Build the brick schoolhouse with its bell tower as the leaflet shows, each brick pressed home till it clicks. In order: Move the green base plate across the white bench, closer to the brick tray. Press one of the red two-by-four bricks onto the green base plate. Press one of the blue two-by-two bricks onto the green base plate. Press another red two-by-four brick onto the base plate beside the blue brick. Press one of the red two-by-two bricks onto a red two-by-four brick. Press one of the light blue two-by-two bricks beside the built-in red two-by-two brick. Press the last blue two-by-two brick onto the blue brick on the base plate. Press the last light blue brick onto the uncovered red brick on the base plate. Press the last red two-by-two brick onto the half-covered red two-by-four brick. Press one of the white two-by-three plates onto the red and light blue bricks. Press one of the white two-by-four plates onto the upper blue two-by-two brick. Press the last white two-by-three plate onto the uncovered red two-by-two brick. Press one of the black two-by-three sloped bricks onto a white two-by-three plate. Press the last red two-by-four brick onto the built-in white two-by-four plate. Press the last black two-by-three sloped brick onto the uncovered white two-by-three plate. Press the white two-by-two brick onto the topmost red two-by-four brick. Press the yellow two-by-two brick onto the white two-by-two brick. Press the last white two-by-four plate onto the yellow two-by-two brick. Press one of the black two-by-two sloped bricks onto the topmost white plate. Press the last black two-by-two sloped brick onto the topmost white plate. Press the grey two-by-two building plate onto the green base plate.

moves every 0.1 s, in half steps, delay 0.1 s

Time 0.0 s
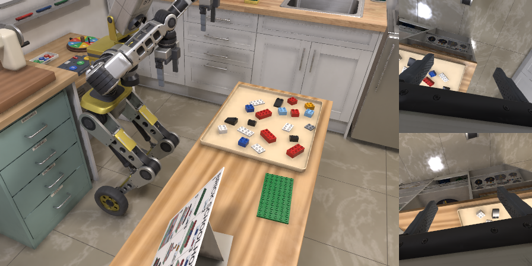C538 R470654526500600500536500593110e421632485 L508634608500600500536500593110e492612670

hold
B500500498
B501500492
B502500483
B503500474
B504500465
R498500499 B505500458
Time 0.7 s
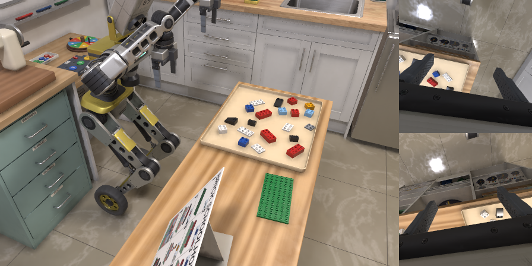C538 R466654523500600500542500591110e413632484 L509634602500600500542500591110e498612663

L501500498 B506500451
B507499444
L499500497 B507499437
B508500432
R498500499 B508500428
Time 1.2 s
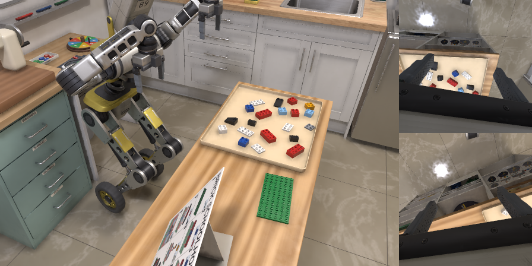C538 R450654511500600500560500580110e389632484 L509634579500600500560500580110e511612640

B509499424
B509499421
B509499418
B509499417
B510499417
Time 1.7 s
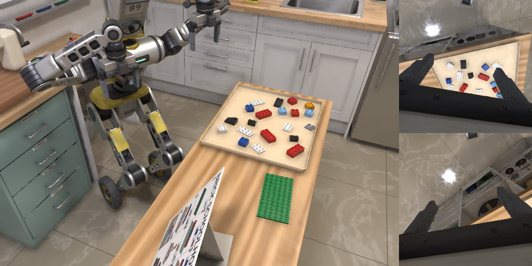C538 R425654500500600500580500559110e358632492 L501634548500600500580500560110e521612605

B510500418
B509500419
B509499422
B509499425
B508499429
